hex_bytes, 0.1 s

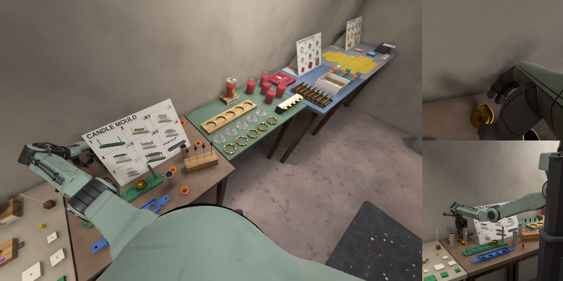R -637 688 426, 0 100 0, 12 0 99, 52, tips 20 20 148, 31 91 150, 8 91 149, -13 48 80. Base. Camera 749, 0 78 63, 100 0 0

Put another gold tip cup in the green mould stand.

8018068568008008008CB800800800800800800800800800800800800800800800
